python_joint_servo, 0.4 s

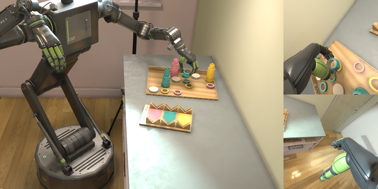R joints 117 81 -71 117 93 -98 36, 375 -360 412, 0 0 -100, 100 0 0, 96, tips 15 -12 123, 21 106 124, 4 106 125, -13 107 122, -28 104 102. L joints 29 50 -18 102 33 -82 40, 526 395 119, 2 1 -100, -94 -35 -2, 35, tips 15 -22 124, 24 -71 125, 6 -73 125, -10 -42 56, -22 -41 51. Torso joints 411. Base. Camera 1393 -1064 1081, -52 65 -56, 75 65 5
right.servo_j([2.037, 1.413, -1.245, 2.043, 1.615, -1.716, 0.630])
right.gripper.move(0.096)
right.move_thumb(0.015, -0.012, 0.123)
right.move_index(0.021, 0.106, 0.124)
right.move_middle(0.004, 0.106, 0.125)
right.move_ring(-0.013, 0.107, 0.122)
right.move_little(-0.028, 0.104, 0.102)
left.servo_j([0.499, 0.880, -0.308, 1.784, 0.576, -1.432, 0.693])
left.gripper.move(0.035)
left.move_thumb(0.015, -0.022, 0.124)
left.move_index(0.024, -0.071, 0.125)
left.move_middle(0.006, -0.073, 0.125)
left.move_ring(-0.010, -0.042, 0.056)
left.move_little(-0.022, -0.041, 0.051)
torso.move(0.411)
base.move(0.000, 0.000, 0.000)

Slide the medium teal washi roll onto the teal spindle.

right.servo_j([2.036, 1.412, -1.245, 2.042, 1.614, -1.715, 0.630])
left.servo_j([0.335, 1.034, -0.160, 2.108, 0.764, -1.513, 0.713])
left.gripper.move(0.021)
left.move_thumb(0.015, -0.034, 0.122)
left.move_index(0.023, -0.066, 0.124)
left.move_middle(0.006, -0.066, 0.123)
left.move_ring(-0.011, -0.042, 0.056)
left.move_little(-0.021, -0.041, 0.051)
